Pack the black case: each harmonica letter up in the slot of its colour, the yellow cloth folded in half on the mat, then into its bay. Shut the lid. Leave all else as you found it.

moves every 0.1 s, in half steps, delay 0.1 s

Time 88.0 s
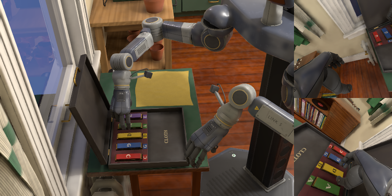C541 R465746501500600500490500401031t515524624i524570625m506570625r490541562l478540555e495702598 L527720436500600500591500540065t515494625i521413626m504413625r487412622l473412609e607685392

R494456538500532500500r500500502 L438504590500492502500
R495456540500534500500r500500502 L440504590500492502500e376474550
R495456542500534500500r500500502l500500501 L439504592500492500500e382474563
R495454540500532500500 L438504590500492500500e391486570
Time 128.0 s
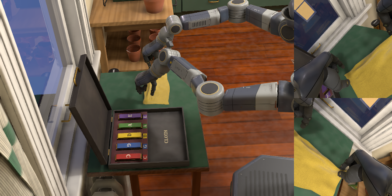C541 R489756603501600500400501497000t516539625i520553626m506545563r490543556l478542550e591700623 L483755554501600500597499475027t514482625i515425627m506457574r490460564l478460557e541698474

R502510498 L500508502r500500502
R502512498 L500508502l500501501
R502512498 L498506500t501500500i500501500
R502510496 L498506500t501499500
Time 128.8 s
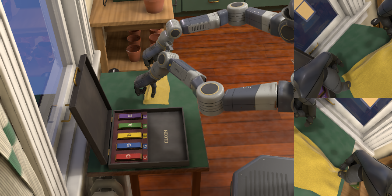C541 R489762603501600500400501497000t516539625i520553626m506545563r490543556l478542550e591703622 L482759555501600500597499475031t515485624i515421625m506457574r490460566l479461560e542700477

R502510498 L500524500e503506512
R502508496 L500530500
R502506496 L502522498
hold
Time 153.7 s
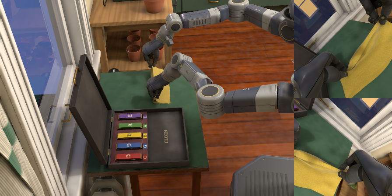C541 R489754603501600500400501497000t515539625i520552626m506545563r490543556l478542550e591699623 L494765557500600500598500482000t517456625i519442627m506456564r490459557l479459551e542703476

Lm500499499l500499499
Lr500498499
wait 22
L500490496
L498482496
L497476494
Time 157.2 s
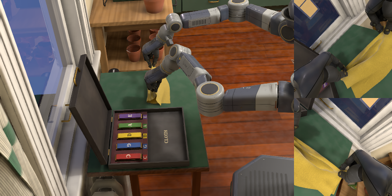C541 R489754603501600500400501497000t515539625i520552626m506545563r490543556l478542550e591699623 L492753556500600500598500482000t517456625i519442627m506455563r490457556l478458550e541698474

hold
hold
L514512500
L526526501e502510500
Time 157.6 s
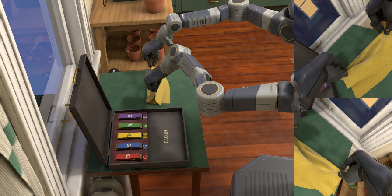C541 R489754603501600500400501497000t515539625i520552626m506545563r490543556l478542550e591699623 L493754556500600500598500482000t517456625i519442627m506455563r490457556l478458550e541698474

L528534501e502512500
L522532502e502512504
L514532502
L506528501
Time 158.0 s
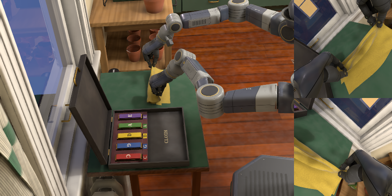C541 R489754603501600500400501497000t515539625i520552626m506545563r490543556l478542550e591699623 L498761556500600500598500482000t517456625i519442627m506455563r490457556l478458550e541701474

L502516498
hold
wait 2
Lt500487495i500517494m500500501r499500501l500500501
L500500498t499498498i499507497m500501505r500502503
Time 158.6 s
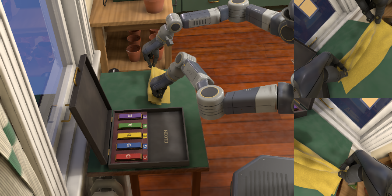C541 R489754603501600500400501497000t515539625i520552626m506545563r490543556l478542550e591699623 L498764557500600500598500482000t517456625i519442627m506455563r490457556l478458550e542703474

Lt499511499i498496498m500501509r500501505l501502505
Lt499515500i498492499m500501506r500502506l501503508
Lt500516499i498490499m500500503
Lt500509500i499494500m500500502r500500502
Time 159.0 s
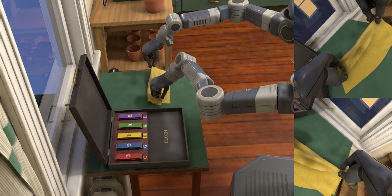C541 R489754603501600500400501497000t515539625i520552626m506545563r490543556l478542550e591699623 L498764557500600500598500482004t515466625i516438625m506456570r490459562l479461557e542703474

Lt500503500i499498500r500500502
Lm500500502r500500502
Lm500500502r500500502
Lm500500502r500500502
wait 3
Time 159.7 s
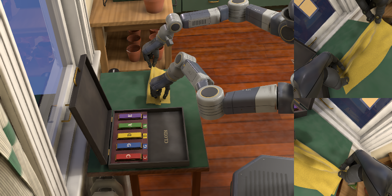C541 R489754603501600500400501497000t515539625i520552626m506545563r490543556l478542550e591699623 L498764557500600500598500482011t515472625i515434625m506457574r490459566l479461559e542703474

L502496498
hold
hold
L500490498
L498472498
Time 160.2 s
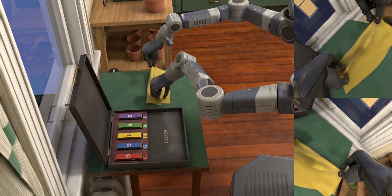C541 R489754603501600500400501497000t515539625i520552626m506545563r490543556l478542550e591699623 L498764557500600500598500482011t515472625i515434625m506457574r490459566l479461559e542703474

L494460497
L493456495
L489456495
L487460494
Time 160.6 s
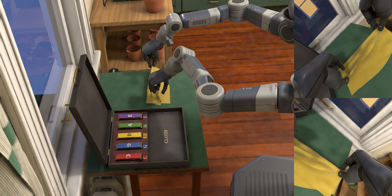C541 R489754603501600500400501497000t515539625i520552626m506545563r490543556l478542550e591699623 L496755556500600500598500482011t515472625i515434625m506457574r490459566l479461559e541700474

L489472493
L494486495e500490500
Le499490506
L502498498
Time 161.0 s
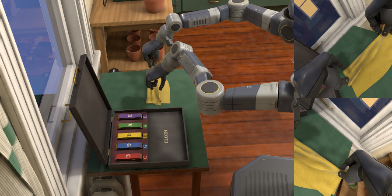C541 R489754603501600500400501497000t515539625i520552626m506545563r490543556l478542550e591699623 L494751556500600500598500482011t515472625i515434625m506457574r490459566l479461559e541697474

hold
hold
hold
L486514500t500502500i500498500
L469528505500500498500
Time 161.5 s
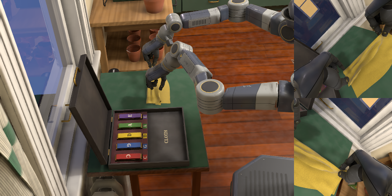C541 R489754603501600500400501497000t515539625i520552626m506545563r490543556l478542550e591699623 L494750556500600500598500482011t515472625i515434625m506457574r490459566l479461559e541696474

L465536508i500499500
L467536508498500498500
L477532503
L488530501
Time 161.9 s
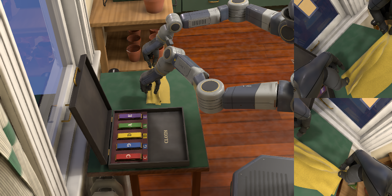C541 R489754603501600500400501497000t515539625i520552626m506545563r490543556l478542550e591699623 L487758558502600499598498482014t515474625i515433625m506456574r490459566l479461559e542700479

L494528497502500500500
L500526498
L502516498
hold
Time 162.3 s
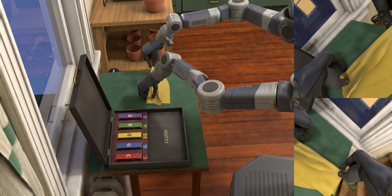C541 R489754603501600500400501497000t515539625i520552626m506545563r490543556l478542550e591699623 L485764558503600500598497482014t515474625i515433625m506456574r490459566l479461559e543703481

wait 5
Li500499501
hold
hold
Li500499500
hold
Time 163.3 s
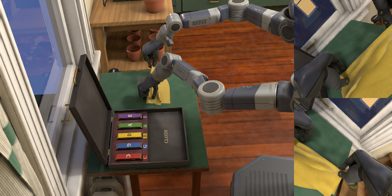C541 R489754603501600500400501497000t515539625i520552626m506545563r490543556l478542550e591699623 L485765558502600500598498482014t515474624i515433626m506456574r490459566l479461559e543703481

hold
Lt500494500i500505500
L506500497
L508500497i500506500
L508502497t500495500i501507500
L508500497t500495500i501507500
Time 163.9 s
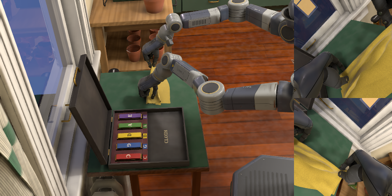C541 R489754603501600500400501497000t515539625i520552626m506545563r490543556l478542550e591699623 L485765558502600500598498482007t515469625i515436626m506456574r490459566l479461559e543703481

L509502495i501509499
L509502495t500495500i501509499
L508502497t500495500i501508499
L508500497t500495500i501507499
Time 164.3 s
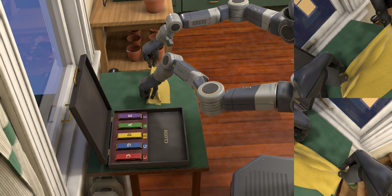C541 R489754603501600500400501497000t515539625i520552626m506545563r490543556l478542550e591699623 L486765558502600500598498482000t515464625i516442626m506456574r490459566l479461559e543703480

L508502497t500495500i501508499
L508502497t500493499i501508498
L508502497t500492499i500503499
Lt501494499i501505499
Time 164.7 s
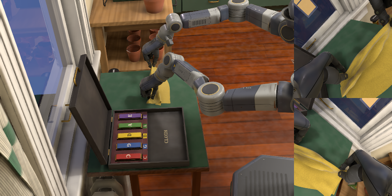C541 R489754603501600500400501497000t515539625i520552626m506545563r490543556l478542550e591699623 L487765558502600500598498482000t514461626i516446626m506456574r490459566l479461559e543704480

Lt501490497i502511497m500500499r500500499
Lt502485494i503517494m500500497r500500497l500500498
L504502498t502482493i503521492l501500497
Lm500500497r500500497
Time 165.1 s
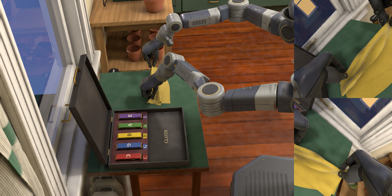C541 R489754603501600500400501497000t515539625i520552626m506545563r490543556l478542550e591699623 L488765557502600500598498482000t514460625i516445627m506456572r490459564l479461558e543704479

Li502520492m500500497r500500497l501499497
L504502498m500500497
Lm500500497r500500497l500500498
Lm500500497r500500497l500500498
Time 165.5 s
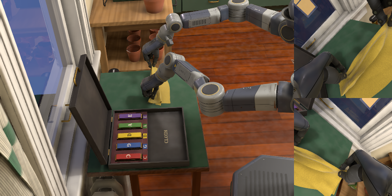C541 R489754603501600500400501497000t515539625i520552626m506545563r490543556l478542550e591699623 L488765558502600500598498481000t511459625i517446626m506456568r490459561l479460555e543704479

Lm500500497l500500498
L500494496m500500497r500499497l500499498
L501484492m500500497
L501474492m500499498l500499499
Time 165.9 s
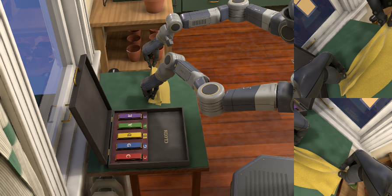C541 R489754603501600500400501497000t515539625i520552626m506545563r490543556l478542550e591699623 L488764558503600500598497482000t511459625i516446626m506456565r490459558l479460552e543704479

L501470492r499499499l500499499
L501468494m500499499
L500470496r499499499l500499499
L500472496r500499499
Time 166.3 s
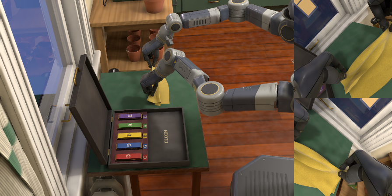C541 R489754603501600500400501497000t515539625i520552626m506545563r490543556l478542550e591699623 L488758557503600500598497482000t511459625i516446626m506455563r490458556l478459551e542701478

L501472494
L501476494
L502488496
hold
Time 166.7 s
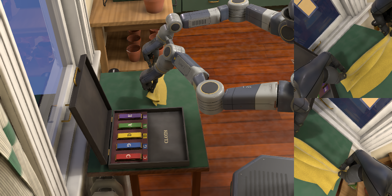C541 R489754603501600500400501497000t515539625i520552626m506545563r490543556l478542550e591699623 L488753556503600500598497482000t511459625i517446626m506455563r490457556l478458551e542699477

hold
R514474498502496500500 L514474498500498502500
R528448499502492500500 L528448499e497474494
R538432500500490502500 L536432498e495462491
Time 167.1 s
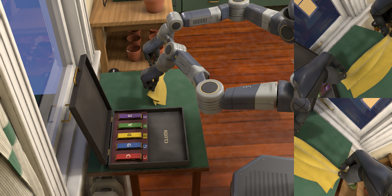C541 R491750603501600500400501495000t515539625i520552626m506545563r490543556l478542550e592698624 L490750556502600500598498482000t511459625i517446626m506455563r490457556l478458551e541698476

R541428497500488502500 L541430497500498502500
R539428492500488500500 L541430493
R538430484500486500500e522468515 L540428486500498500500
R538436464500488500500 L540434466500498500500
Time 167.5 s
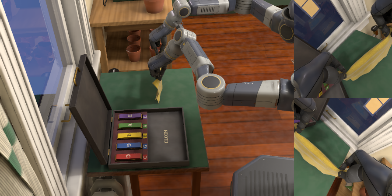C541 R499735602500600500401500486000t515539625i520552626m506545563r490543556l478542550e599692629 L498735555500600500599500484000t511459625i517446626m506455563r490457556l478458551e540690474

R539444444500492500500 L538444446e496470449
R531462419 L531462419500500500500e496478425
R525480400 L525480400e501492403
R520490392 L518490391
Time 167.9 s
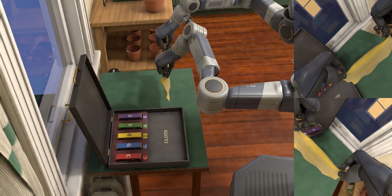C541 R506725588499600500402499481000t515539625i520552626m506545563r490543556l478542550e602686630 L506724542500600500599500484000t511459625i517446626m506455563r490457556l478458551e539684462

R518494391e461482475 L516496391
R518496391e457480471 L518496391
R520496392e454476465 L518496391500502500500
R520496392e450478458 L518498391
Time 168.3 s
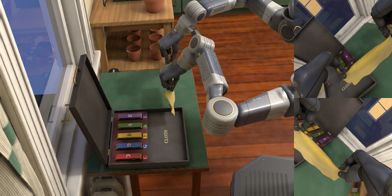C541 R510724565499600500402499481000t515539625i520552626m506545563r490543556l478542550e594681625 L509723518500600500599500484000t511459625i517446626m506455563r490457556l478458551e542685439

R518496393e447480452 L516496393
R518496393 L516496393
R518496393 L518496393
R518496397500502500500e447488434 L518496395
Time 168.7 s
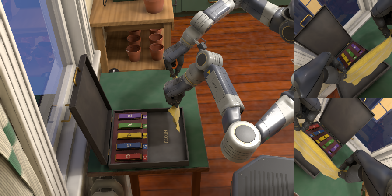C541 R514724541499600500402500481000t515539625i520552626m506545563r490543556l478542550e583676615 L512723494500600500599501483000t511459625i517446626m506455563r490457556l478458551e553688417

R517496405e455484435 L517496403
R514496427 L512496427
R511496455 L509498455
R506498483 L504498480
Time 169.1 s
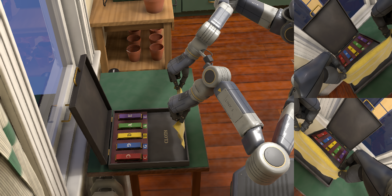C541 R517723522500600501402500482000t515539625i520552626m506545563r490543556l478542550e573673602 L515722476500600501599500483000t511459625i517446626m506455563r490457556l478458551e568693401

R502500498498500500500
L502498502
hold
hold
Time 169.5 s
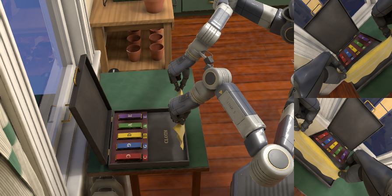C541 R517723521500600500402500482000t515539625i520552626m506545563r490543556l478542550e572674600 L515722474500600500599500483000t511459625i517446626m506455563r490457556l478458551e570693400

hold
R504498502 L502498502
R504500504 L504498504e498490502
hold
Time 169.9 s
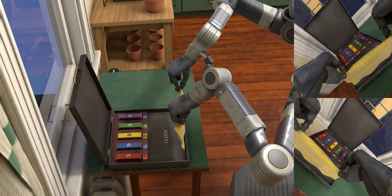C541 R517723521500600500402500482000t515539625i520552626m506545563r490543556l478542550e572674600 L515722474500600500599500483000t511459625i517446626m506455563r490457556l478458551e570693400

hold
hold
hold
hold
hold
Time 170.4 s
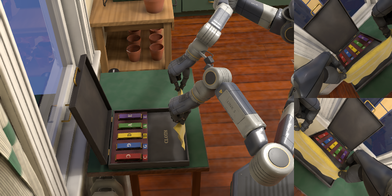C541 R517723521500600500402500482000t515539625i520552626m506545563r490543556l478542550e572674600 L515722474500600500599500483000t511459625i517446626m506455563r490457556l478458551e570692400

hold
hold
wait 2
R502502502 L502502500
R502520502 L502520502
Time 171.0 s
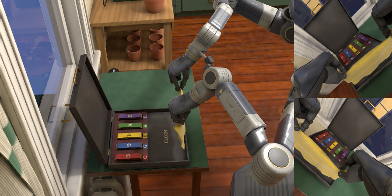C541 R517723521500600500402500482000t515539625i520552626m506545563r490543556l478542550e572674600 L515722474500600500599500483000t511459625i517446626m506455563r490457556l478458551e570692400

R502540502 L500540502
R500550502 L500550502
R498554502e496522500 L498554502
R492554501 L492554501
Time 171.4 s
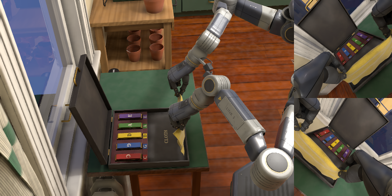C541 R516732521500600500402500482000t515539625i520552626m506545563r490543556l478542550e571678600 L515731475500600500599500483000t511459625i517446626m506455563r490457556l478458551e571697399

R482552502 L482552500e502524502
R470550503 L470548501
R460546501 L460544501
R456542501 L456542501
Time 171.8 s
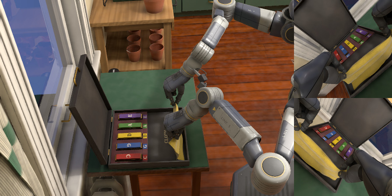C541 R511744521500600500402500482000t515539625i520552626m506545563r490543556l478542550e570684599 L509743475500600500599500483000t511459625i517446626m506455563r490457556l478458551e571703400

R456542501 L456542499
R458542501e488522479 L456542499
R458540501 L458540501
R460538501 L460538499e486512517
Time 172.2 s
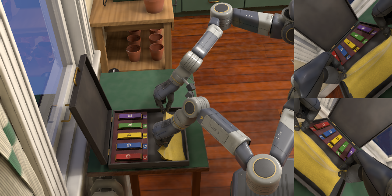C541 R501753521500600500402500482000t515539625i520552626m506545563r490543556l478542550e567690595 L499752475500600500599500483000t511459625i517446626m506455563r490457556l478458551e569708404

R464534502 L464534500e486508517
R472528501 L472528501
R480522502 L480520502
R490510501 L490510501
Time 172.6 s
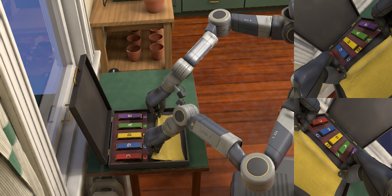C541 R493761521500600500402500482000t515539625i520552626m506545563r490543556l478542550e565695590 L491760475500600500599500483000t511459625i517446626m506455563r490457556l478458551e566711407

hold
hold
hold
Lt506484494i503518493
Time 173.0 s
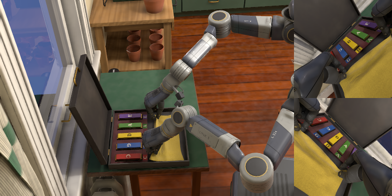C541 R492762521500600500402500482000t515539625i520552626m506545563r490543556l478542550e565696589 L490761475500600500599500483000t511459625i517446626m506455563r490457556l478458551e565711408

Rt501511496i499489496m500500503r500499502l500499501 Lt505491496i502512495m500501503r500501502l500501501
Rt500499499i497502499m500499506r500499503l501499503 Lt505503499i500498499m500501506r500502507l501502505
Rt500490500i496512500m500499510r500498508l501498507 L500496500t504511500i498489499m500503509r500502506l501502508
Rt501489499i496517500m500499508r500499505l500498505 Lt504513500i498487499m500501508
Ri497515498m500500506l500499503 L502498502m500500505r500500502
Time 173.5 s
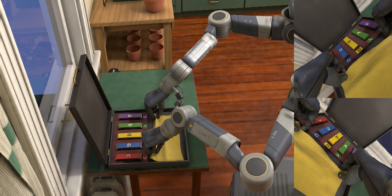C541 R492762521500600500402500482001t515534625i517556627m507543570r490541561l479540555e565696589 L490761474500600500599500484000t514465624i516442625m506457570r490459562l479461557e565711408

Rt500496500i498506499r500500502l500500502 Lt500505500i499495500r500500502l500500502
Lt500501500m500499501r500500502
Ri500498500r500500502 Lr500500502
Rr500500502l500500502 Lr500500502
R500498500i500499500 Li500501500
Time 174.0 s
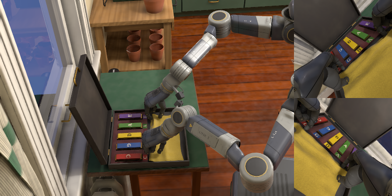C541 R492762521500600500402500482012t515528625i515566625m507544574r490541564l478539558e565696589 L490761475500600500599500483012t515472624i515434625m507456574r490460564l478461560e565711408

hold
L500498500
hold
R502498502
